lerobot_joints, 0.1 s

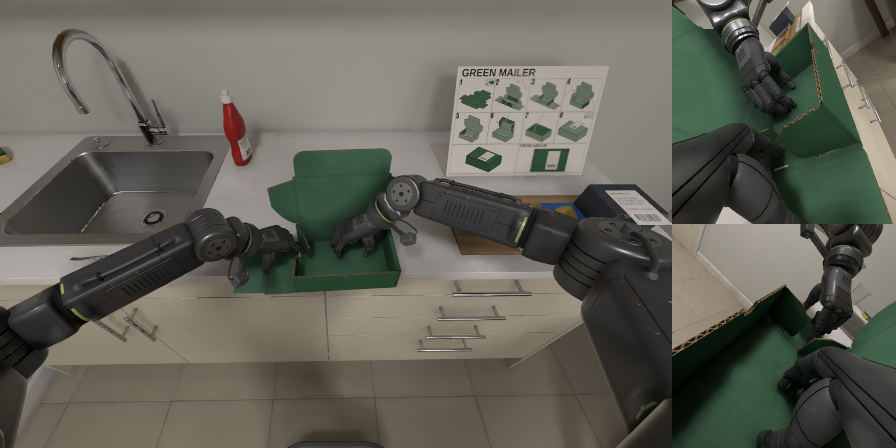R joints 72 32 -88 83 104 -54 -51, 512 -39 925, 1 1 -100, -4 100 1, 44, tips 12 10 104, 18 67 105, 3 68 105, -10 68 102, -23 70 92. L joints 45 50 -61 111 60 -49 -7, 491 115 929, 15 -3 -99, -51 85 -10, 59, tips 12 11 103, 13 -86 105, 5 -37 62, -9 -33 55, -18 -32 51. Torso joints 780. Base. Head 0 48. Camera 126 1 1450, 67 0 -74, 0 -100 0
{"right_j1.pos": 71.6, "right_j2.pos": 31.9, "right_j3.pos": -87.9, "right_j4.pos": 83.4, "right_j5.pos": 103.8, "right_j6.pos": -53.6, "right_j7.pos": -51.3, "right_grip.pos": 55, "right_thumb_x.pos": 12.5, "right_thumb_y.pos": 10.3, "right_thumb_z.pos": 104.4, "right_index_x.pos": 17.7, "right_index_y.pos": 66.8, "right_index_z.pos": 105.3, "right_middle_x.pos": 3.2, "right_middle_y.pos": 68.0, "right_middle_z.pos": 105.3, "right_ring_x.pos": -10.5, "right_ring_y.pos": 68.1, "right_ring_z.pos": 101.9, "right_little_x.pos": -23.4, "right_little_y.pos": 69.8, "right_little_z.pos": 92.0, "left_j1.pos": 45.1, "left_j2.pos": 49.6, "left_j3.pos": -61.3, "left_j4.pos": 110.9, "left_j5.pos": 60.2, "left_j6.pos": -49.2, "left_j7.pos": -6.8, "left_grip.pos": 73, "left_thumb_x.pos": 12.4, "left_thumb_y.pos": 10.6, "left_thumb_z.pos": 103.2, "left_index_x.pos": 12.8, "left_index_y.pos": -85.6, "left_index_z.pos": 105.0, "left_middle_x.pos": 5.0, "left_middle_y.pos": -36.6, "left_middle_z.pos": 62.1, "left_ring_x.pos": -8.7, "left_ring_y.pos": -33.4, "left_ring_z.pos": 55.3, "left_little_x.pos": -17.8, "left_little_y.pos": -32.3, "left_little_z.pos": 50.6, "t1.pos": 780.3, "forward.pos": 0.0, "left.pos": 0.0, "turn_left.pos": 0.0, "pan.pos": 0.0, "tilt.pos": 47.7}

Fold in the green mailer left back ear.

{"right_j1.pos": 70.0, "right_j2.pos": 31.3, "right_j3.pos": -88.0, "right_j4.pos": 81.6, "right_j5.pos": 104.3, "right_j6.pos": -53.0, "right_j7.pos": -53.5, "right_grip.pos": 37, "right_thumb_x.pos": 10.0, "right_thumb_y.pos": 23.4, "right_thumb_z.pos": 103.3, "right_index_x.pos": 18.7, "right_index_y.pos": 65.8, "right_index_z.pos": 105.3, "right_middle_x.pos": 2.8, "right_middle_y.pos": 67.3, "right_middle_z.pos": 106.3, "right_ring_x.pos": -10.4, "right_ring_y.pos": 68.3, "right_ring_z.pos": 101.9, "right_little_x.pos": -23.3, "right_little_y.pos": 69.6, "right_little_z.pos": 91.9, "left_j1.pos": 49.3, "left_j2.pos": 41.4, "left_j3.pos": -65.8, "left_j4.pos": 110.5, "left_j5.pos": 42.6, "left_j6.pos": -58.5, "left_j7.pos": -3.5, "left_grip.pos": 76, "left_thumb_x.pos": 12.3, "left_thumb_y.pos": 10.7, "left_thumb_z.pos": 103.3, "left_index_x.pos": 13.5, "left_index_y.pos": -89.9, "left_index_z.pos": 103.8, "left_middle_x.pos": 5.0, "left_middle_y.pos": -36.6, "left_middle_z.pos": 62.0, "left_ring_x.pos": -8.8, "left_ring_y.pos": -33.5, "left_ring_z.pos": 55.2, "left_little_x.pos": -17.4, "left_little_y.pos": -32.2, "left_little_z.pos": 50.5, "t1.pos": 779.1, "forward.pos": 0.0, "left.pos": 0.0, "turn_left.pos": 0.0, "pan.pos": 0.0, "tilt.pos": 47.7}
